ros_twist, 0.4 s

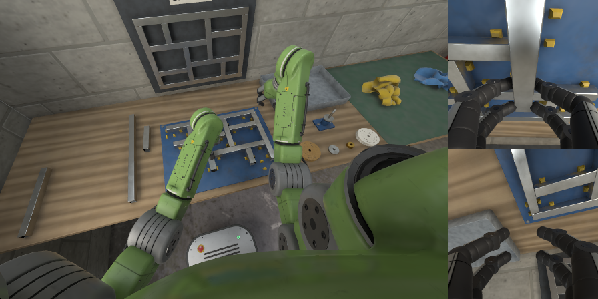R 586 -335 180, 44 -13 -89, 27 96 0, 35, tips 18 -25 146, 18 26 146, -18 25 146, -18 -25 146. L 524 -46 63, 39 0 -92, 0 100 0, 19, tips 18 17 146, 18 -18 145, -18 -17 146, -18 18 145. Base. Camera 126 -19 663, 49 -13 -86, -25 -97 0

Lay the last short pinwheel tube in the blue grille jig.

right_twist: {linear: {x: 0.000, y: 0.000, z: 0.000}, angular: {x: 0.00, y: 0.00, z: 0.00}}
right_gripper: {position: 0.034}
right_thumb: {thumb_x: 0.000, thumb_y: 0.000, thumb_z: 0.000}
right_index: {index_x: 0.000, index_y: 0.000, index_z: 0.000}
right_middle: {middle_x: 0.000, middle_y: 0.000, middle_z: 0.000}
right_ring: {ring_x: 0.000, ring_y: 0.000, ring_z: 0.000}
left_twist: {linear: {x: -0.002, y: 0.004, z: -0.001}, angular: {x: 0.00, y: 0.00, z: 0.00}}
left_gripper: {position: 0.004}
left_thumb: {thumb_x: 0.000, thumb_y: 0.000, thumb_z: 0.000}
left_index: {index_x: 0.000, index_y: 0.000, index_z: 0.000}
left_middle: {middle_x: 0.000, middle_y: 0.000, middle_z: 0.000}
left_ring: {ring_x: 0.000, ring_y: 0.000, ring_z: 0.000}
cmd_vel: {linear: {x: 0.000, y: 0.000}, angular: {z: 0.000}}
